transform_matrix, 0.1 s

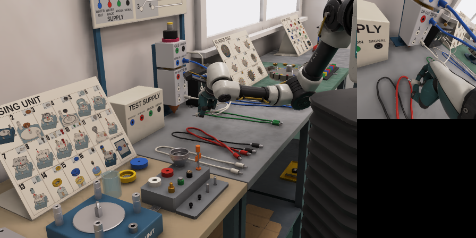R 385 -491 62, 23 -5 -97, -20 -98 1, 1, tips 18 35 106, 18 58 108, 7 45 62, -10 43 56, -22 42 51. Base. Camera 731 824 548, -18 -92 -34, -98 21 -4
matrix: 0.954 -0.195 0.227 0.385 -0.188 -0.981 -0.053 -0.491 0.233 0.008 -0.972 0.062; gripper: 0.001; thumb: 0.018 0.035 0.106; index: 0.018 0.058 0.108; middle: 0.007 0.045 0.062; ring: -0.010 0.043 0.056; little: -0.022 0.042 0.051
base: 0.000 0.000 0.000

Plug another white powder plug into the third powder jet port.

matrix: 0.876 -0.428 0.224 0.380 -0.389 -0.900 -0.198 -0.528 0.286 0.087 -0.954 0.064; gripper: 0.000; thumb: 0.021 0.056 0.092; index: 0.023 0.037 0.093
